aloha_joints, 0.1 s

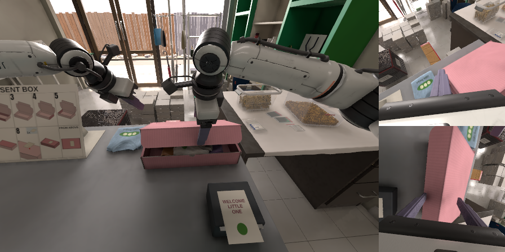R joints 101 25 -81 99 80 -96 -16, 524 -81 969, 38 -1 -93, 92 -3 38, 100. L joints 122 35 -118 88 -81 46 27, 653 134 994, 58 -28 -76, -43 -90 0, 0. Torso joints 260. Base. Head -6 36. Camera 157 -9 1245, 80 -8 -59, -10 -99 0
[2.124, 0.614, -2.052, 1.534, -1.417, 0.810, 0.475, 0.00, 1.762, 0.444, -1.414, 1.722, 1.401, -1.676, -0.288, 0.78, 0.260, 0.000, 0.000, 0.000, -0.104, 0.629]

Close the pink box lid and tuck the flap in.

[2.064, 0.572, -2.003, 1.435, -1.352, 0.815, 0.320, 0.03, 1.759, 0.446, -1.416, 1.727, 1.396, -1.673, -0.284, 0.78, 0.260, 0.000, 0.000, 0.000, -0.104, 0.630]
